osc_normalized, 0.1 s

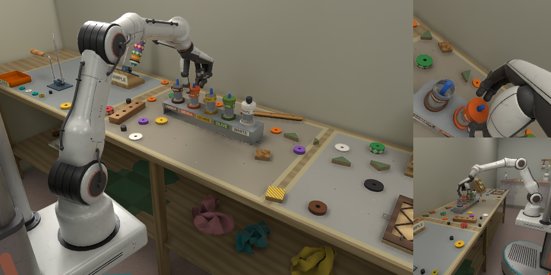R 731 251 958, 0 0 -100, 99 16 0, 58, tips 21 27 176, 34 106 178, 9 106 177, -14 57 93, -30 54 83. Base. Camera -250 -747 1518, 63 59 -50, 69 -73 1

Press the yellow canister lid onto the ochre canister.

[0.000, 0.003, 0.068, -0.001, 0.001, 0.007, 0.04, 0.000, 0.000, 0.000, 0.000, 0.000, 0.000, 0.000, 0.000, 0.000, 0.000, 0.000, 0.000, -0.004, 0.005, 0.006, 0.000, 0.000, 0.000]
